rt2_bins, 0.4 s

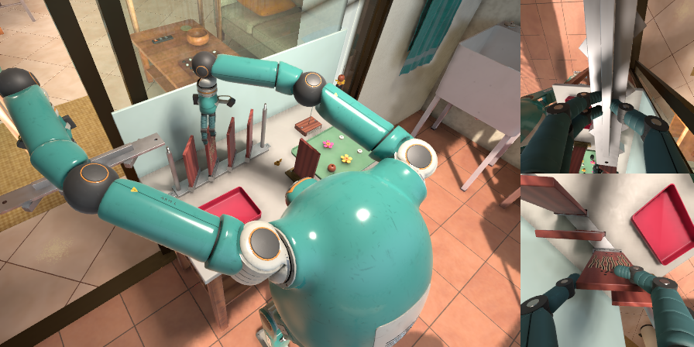R 550 84 1053, 0 0 -100, -83 56 0, 67, tips 0 -46 146, 12 17 143, -12 59 146. L 524 469 1128, -11 -14 -98, 99 3 -11, 6, tips 0 11 145, 12 -12 146, -12 -12 147. Base. Camera -167 390 1746, 52 -38 -77, -54 -84 5

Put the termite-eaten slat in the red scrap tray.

0 82 146 136 128 128 128 127 128 114 130 128 137 129 128 139 130 128 128 128 128 128 128 255 128 128 128 128 128 128 128 128 128 128 128 128
